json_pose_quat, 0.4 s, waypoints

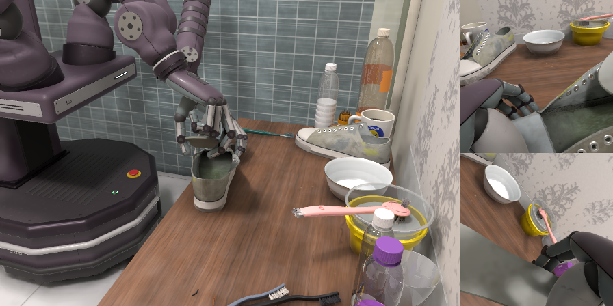R 636 -350 188, 5 -25 -97, 99 17 0, 33, tips 15 13 139, 24 62 141, 6 61 140, -9 32 69, -22 32 62. L 567 -68 34, 11 -49 -87, -97 -23 0, 96, tips 15 13 140, 21 -99 141, 4 -97 141, -13 -93 136, -28 -96 121. Camera 879 -966 521, -26 85 -46, 96 29 0
{"right": {"position": [0.636, -0.350, 0.188], "rotation": [0.100, 0.639, 0.758, -0.082], "gripper": 0.033, "thumb": [0.015, 0.013, 0.139], "index": [0.024, 0.062, 0.141], "middle": [0.006, 0.061, 0.140], "ring": [-0.009, 0.032, 0.069], "little": [-0.022, 0.032, 0.062]}, "left": {"position": [0.567, -0.068, 0.034], "rotation": [0.161, 0.757, -0.600, 0.203], "gripper": 0.096, "thumb": [0.015, 0.013, 0.140], "index": [0.021, -0.099, 0.141], "middle": [0.004, -0.097, 0.141], "ring": [-0.013, -0.093, 0.136], "little": [-0.028, -0.096, 0.121]}}

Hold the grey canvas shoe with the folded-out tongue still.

{"right": {"position": [0.634, -0.336, 0.149], "gripper": 0.032, "thumb": [0.016, 0.014, 0.139], "index": [0.023, 0.060, 0.141]}, "left": {"position": [0.568, -0.068, 0.033], "rotation": [0.162, 0.757, -0.600, 0.202], "gripper": 0.082, "thumb": [0.015, -0.001, 0.142], "index": [0.021, -0.091, 0.141], "middle": [0.005, -0.093, 0.141], "ring": [-0.013, -0.091, 0.136]}}
